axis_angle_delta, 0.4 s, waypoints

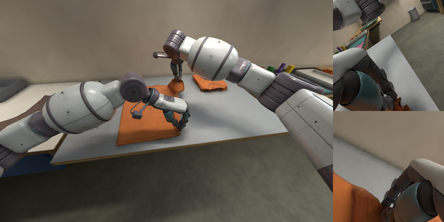R 920 -178 903, 0 -14 -99, 93 -35 5, 0, tips 23 53 151, 31 70 155, 7 66 152. L 578 -115 854, 0 -23 -97, 0 97 -23, 0, tips 21 -54 151, 31 -65 154, 6 -67 154. Base. Head -8 42. Camera 263 -12 1227, 74 -11 -67, -14 -99 0

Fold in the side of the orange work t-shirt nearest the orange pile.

right position: 0.2 5.1 2.2; rotation: -0.53 0.16 0.83 12.1; thumb: 0.2 1.6 -0.7; index: -0.1 -1.8 -0.7; middle: 0.0 -0.4 -0.2
left position: 0.0 0.9 0.2; rotation: -1.00 0.02 0.00 3.1; thumb: 0.3 -1.9 -0.8; index: -0.2 1.3 -0.6; middle: 0.1 0.7 -0.3
base: 0.0 0.0 0.0
head: -0.1 0.0
